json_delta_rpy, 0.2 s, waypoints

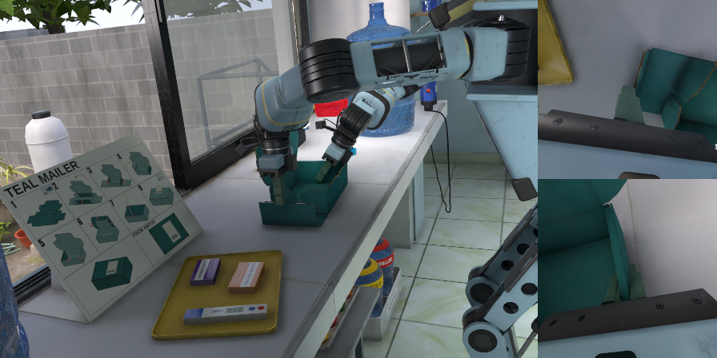R 537 -83 25, 56 2 -83, 3 -100 0, 9. L 532 254 80, 0 5 -100, 2 -100 -5, 0. Base. Camera 61 1328 524, 40 -86 -31, -92 -38 -11

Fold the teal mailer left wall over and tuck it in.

{"right": {"position": {"x": 1.4, "y": 1.2, "z": -6.1}, "rotation": {"roll": 0.3, "pitch": -0.8, "yaw": -0.4}, "grip": 0.06}, "left": {"position": {"x": -0.8, "y": 25.7, "z": 5.0}, "rotation": {"roll": -2.1, "pitch": 0.3, "yaw": -0.5}}, "base": {"forward": -0.1, "left": 0.1, "turn_left": 0.0}}
